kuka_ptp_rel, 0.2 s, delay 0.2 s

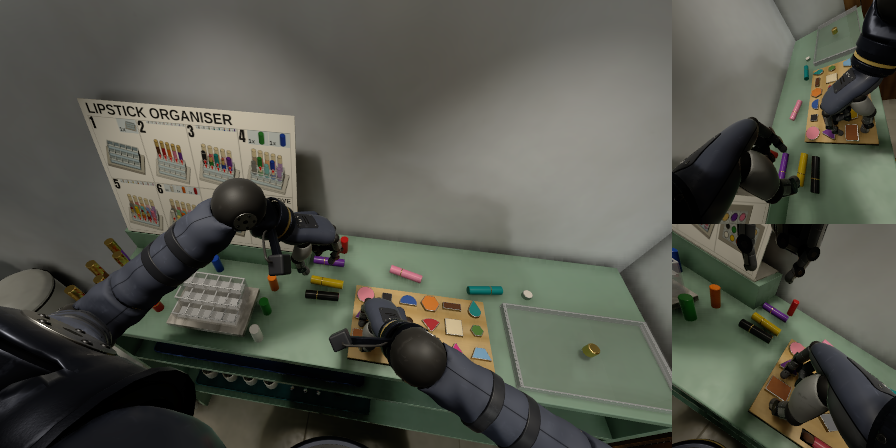R joints 32 19 -77 115 10 -74 66, 365 84 31, -9 21 -97, 92 38 -1, 20, tips 15 22 125, 15 70 126, 7 44 66, -10 42 58, -22 41 53. L joints 8 43 -11 134 51 -84 3, 409 200 147, 0 0 -100, -78 63 0, 24, tips 15 -20 124, 15 -74 125, 6 -44 74, -10 -40 66, -22 -39 59. Torso joints 753. Base. Camera 121 33 642, 60 27 -75, 41 -91 0

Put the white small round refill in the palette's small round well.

R: PTP_REL {A1 4.24, A2 6.14, A3 1.56, A4 -0.79, A5 9.86, A6 6.56, A7 -9.43}
R: GRIP(21.1)
R: SET_middle({middle_x -0.5, middle_y -0.4, middle_z 1.2})
R: SET_ring({ring_x 0.0, ring_y -0.4, ring_z 2.8})
R: SET_little({little_x -0.2, little_y -0.1, little_z 1.4})
L: PTP_REL {A1 -0.08, A2 0.04, A3 0.08, A4 0.03, A5 0.05, A6 0.04, A7 -0.02}
L: GRIP(24.2)
